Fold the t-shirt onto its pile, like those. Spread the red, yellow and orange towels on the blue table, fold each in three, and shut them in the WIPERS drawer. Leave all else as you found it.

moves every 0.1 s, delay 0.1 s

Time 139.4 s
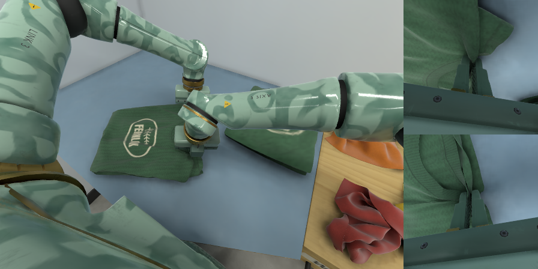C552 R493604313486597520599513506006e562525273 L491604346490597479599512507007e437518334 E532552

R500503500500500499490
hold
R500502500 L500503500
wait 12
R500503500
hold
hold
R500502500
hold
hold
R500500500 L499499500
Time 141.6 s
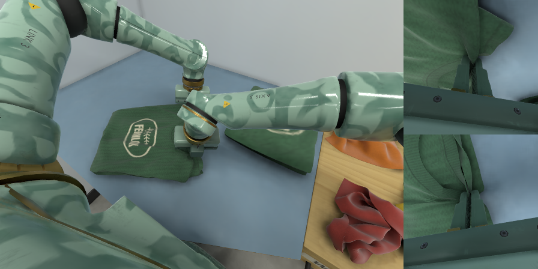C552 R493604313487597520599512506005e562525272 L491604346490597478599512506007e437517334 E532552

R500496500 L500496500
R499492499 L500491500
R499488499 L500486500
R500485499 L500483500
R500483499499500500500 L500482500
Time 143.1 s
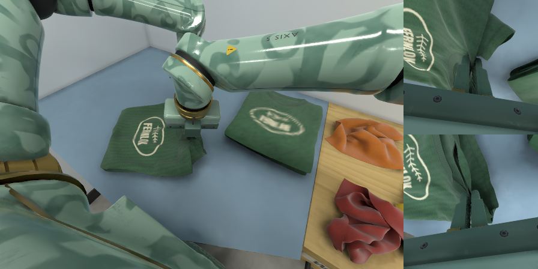C552 R492582312490597520599509506004e561512269 L490581347493597479599509507007e430509330 E532552

R500495499500500499500
hold
hold
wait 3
L499499500
hold
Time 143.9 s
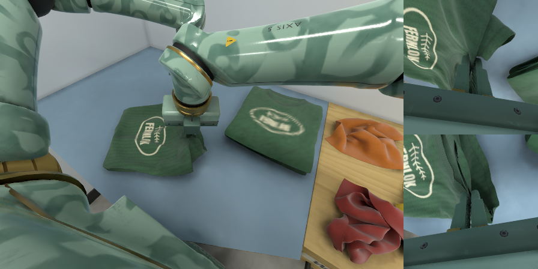C552 R492580312490598520599508506004e560511268 L490580347493597479599509507007e430508329 E532552

hold
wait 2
R500494499500500498500 L500494499501499498500
R500488499500499497500 L500488499501499496500
R500481499500499494500 L500480500501499494500
R502476499501499492500 L501476500501499493500
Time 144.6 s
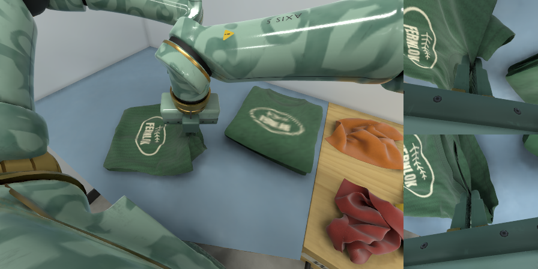C552 R492578312492598520600506507004e559509268 L490578347496598479600506508007e428508328 E532552

R503472499501498491500 L501472500501498491500
R504469499501498490500 L501469499501498490500
R504468499501498490500 L500468499501498490500
R505469498501498490500 L501469499501498490500
R506469498501497490500 L501470499501497490500
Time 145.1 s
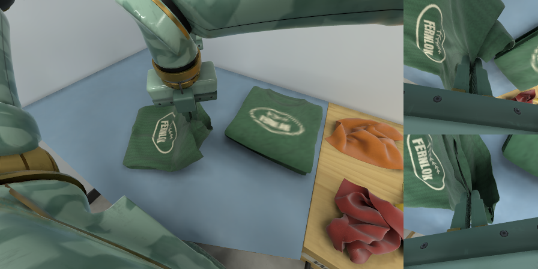C552 R494563312508597522599490510004e551498263 L490563347513597481599489511007e419505324 E532552

R506470499501496490500 L501470499501496491500
R507470498501496491500 L501469498501495492500
R509469498501495493500 L502469497501494493500
R511469498502493493500 L503470497502493493500
R512470498502493493500 L504470497502493493500
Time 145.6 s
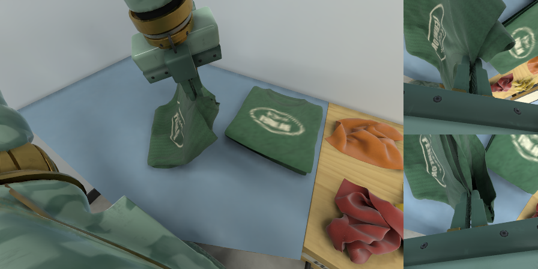C552 R498547311521594525595474518004e545488256 L491546347529594485595473518007e412503319 E532552

R513471497501494493500e504490490 L504470496501493493500e493500495
R514471497501494493500e507492492 L504471496501493493500e494501496
R515473498501493493500e507491491 L504473496502493494500e494499495
R515474497501492494500e510491491 L505473495502492494500
R517474496502491495500e515491490 L506473494502491495500
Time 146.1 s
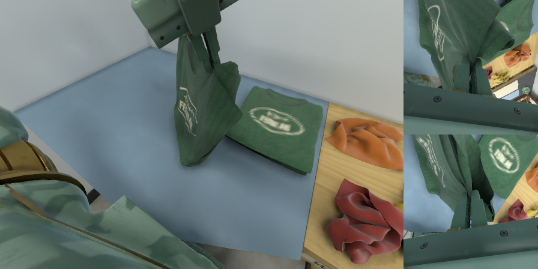C552 R505531310529590532588462529004e547482250 L493531345542590493588461529006e408502316 E532552

R520474497502490495500 L507474494502490496500
R521475497501490496500 L508475493502490496500
R521477497501490496500 L508476491502489496500
R522480496501489496500e525496491 L509478491502489496500
R523482497502489496500e528498492 L510481491502489496500
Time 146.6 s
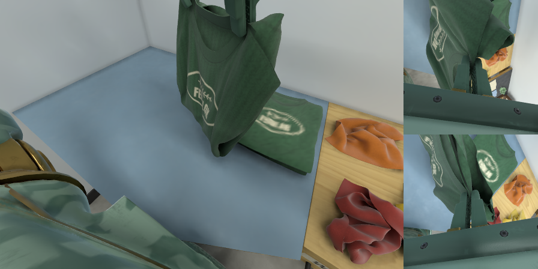C552 R515518309529587540578454543004e556476243 L497518341550587505577453543006e407497312 E532552

R524486498501490497500e527499491 L511485491501489497500
R523488498501490498500e526499489 L511487490501489498500
R523489498501489498500 L512489489501489499500
R524491498500489498500 L513490490501489499500
R523493498500490499500 L513492490501490499500
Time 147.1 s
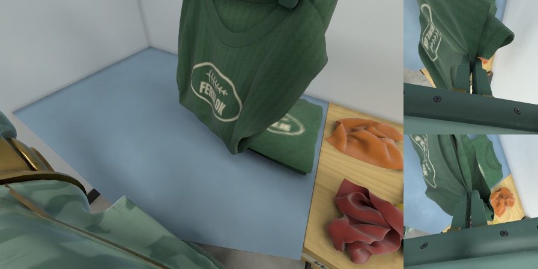C552 R528510309524584549565449556004e571476238 L503510336551584518565449556006e410490307 E532552

R520495499501491499500 L512494491501491499500
R515497499501493499500 L509497492501493499500
R511498499500495499500 L506498494500495499500
R506499499 L502499497500497500500
hold
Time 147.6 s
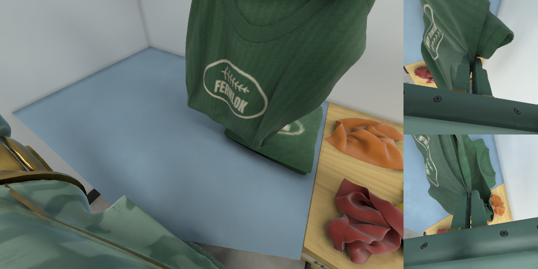C552 R537508308518583553555447565004e582478234 L509508332549583526555447565006e413483303 E532552

R500499499500500500500
hold
hold
R500500499
L500499500
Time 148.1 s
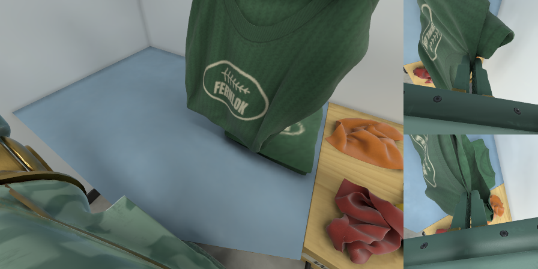C552 R538508308517583553555447565004e583478234 L509508332549583527554447565006e414483303 E532552

hold
hold
hold
hold
hold
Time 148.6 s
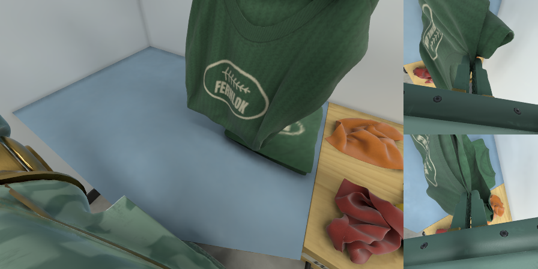C552 R538508308517583553555447565004e583478234 L509508332549583527554447565006e414483303 E532552

hold
E498499
E483487
E457466
E433446
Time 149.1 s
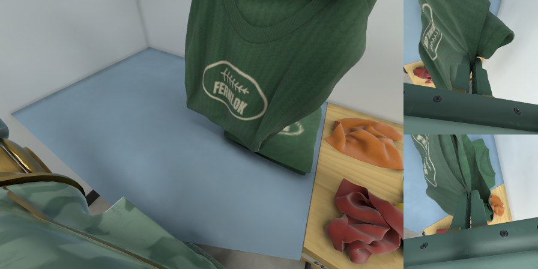C551 R537508309516583553554447566004e583478235 L508508332548583527553447566006e413483301 E531551

E425439
E440451
hold
hold
hold
